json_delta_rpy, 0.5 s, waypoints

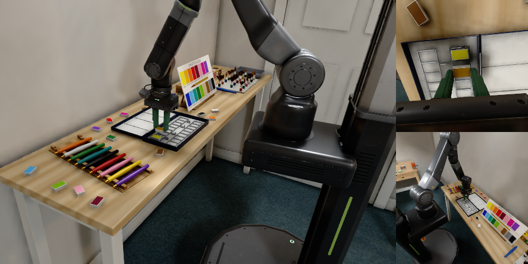R 478 4 43, 0 0 -100, 99 -15 0, 31. Base. Camera 98 857 497, 24 -86 -45, -95 -31 7

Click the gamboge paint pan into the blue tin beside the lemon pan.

{"arm": {"position": {"x": -0.5, "y": 3.2, "z": -10.4}, "rotation": {"roll": 0.0, "pitch": 0.1, "yaw": 0.5}, "grip": 0.01}}
